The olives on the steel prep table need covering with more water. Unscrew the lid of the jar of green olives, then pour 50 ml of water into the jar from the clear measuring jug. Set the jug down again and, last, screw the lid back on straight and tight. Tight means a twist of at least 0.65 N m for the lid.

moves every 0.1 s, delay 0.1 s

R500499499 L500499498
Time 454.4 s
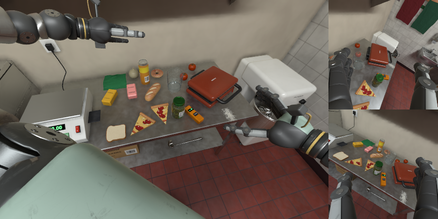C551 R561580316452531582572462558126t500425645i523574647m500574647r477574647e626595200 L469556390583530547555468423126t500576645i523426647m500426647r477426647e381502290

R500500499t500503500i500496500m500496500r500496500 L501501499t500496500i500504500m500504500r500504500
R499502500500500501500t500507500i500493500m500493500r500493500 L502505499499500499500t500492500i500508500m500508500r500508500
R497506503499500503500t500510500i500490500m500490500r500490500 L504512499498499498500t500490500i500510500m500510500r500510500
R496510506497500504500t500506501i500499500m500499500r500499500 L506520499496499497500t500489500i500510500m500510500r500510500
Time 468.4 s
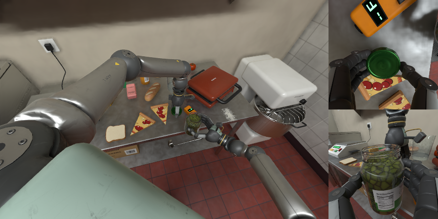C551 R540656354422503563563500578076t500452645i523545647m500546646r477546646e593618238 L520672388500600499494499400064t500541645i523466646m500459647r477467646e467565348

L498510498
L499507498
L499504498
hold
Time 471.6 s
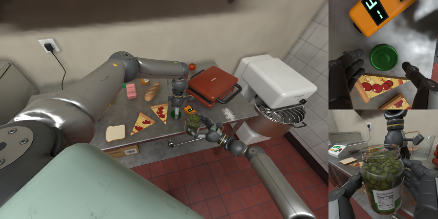C551 R540657354422503563563500578076t500452645i523545647m500546646r477546646e592618238 L519669388503600502496502400080t500549645i523452646m500451646r477452647e459563350

L493484507510488483500
L494490507511487481500
L495493508512487481500e449516491
L496492509512487481500e453515488
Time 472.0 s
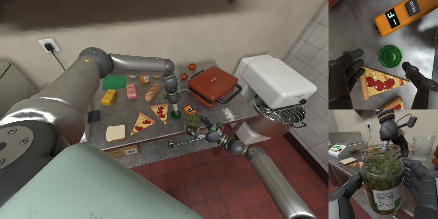C551 R540656354422504563563500578076t500452645i523545647m500546646r477546646e593618238 L518663392526595519516515402080t500549645i523452646m500451646r477452647e434565349

L496493509512486481500
L496493508512487481500
L495495508513487481500
L495495509513486481500
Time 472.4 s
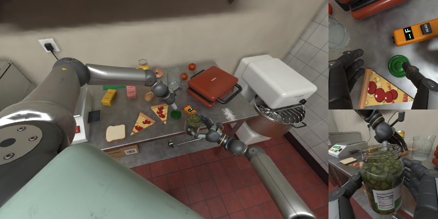C551 R540656354422504563563500578076t500452645i523545647m500546646r477546646e593618238 L516660398544579542541523412080t500549645i523452646m500451646r477452647e417571343

L496496509513485481500
L496497509513485482500e493519490
L497499509513485482500e503522493
L497499510513485482500
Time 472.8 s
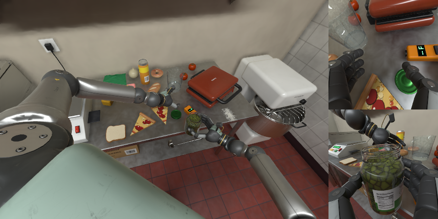C551 R540656354422504563563500578076t500452645i523545647m500546646r477546646e593618238 L514658403551556565566523429080t500549645i523452646m500451646r477452647e413579338

L497500510514485483500
L496500510514484483500
L496501510514484483500
L497501510513484484500
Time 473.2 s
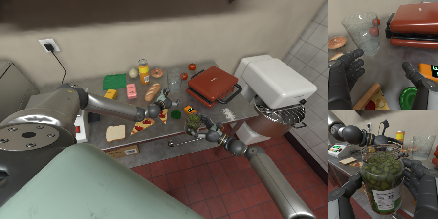C551 R540657354422504563563500578076t500452645i523545647m500546646r477546646e593618238 L512658409544530585585514450080t500549645i523452646m500451646r477452647e420593334

L498501509512485486500e539534490
L499501507510487488500e538528490
L500500504508491492500
L500499502505495495500
